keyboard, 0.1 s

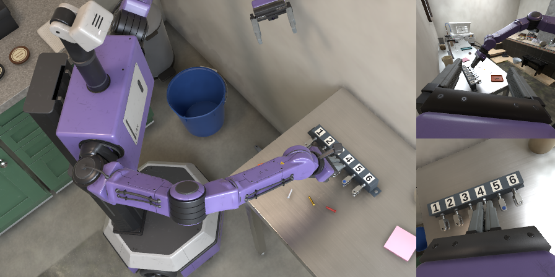R 150 1622 737, 55 78 29, 47 0 -88, 8. L 1 1410 1079, 16 7 -99, -97 18 -14, 94. Camera 2558, -13 88 46, 99 14 0

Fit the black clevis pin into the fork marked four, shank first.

R> f1 x3
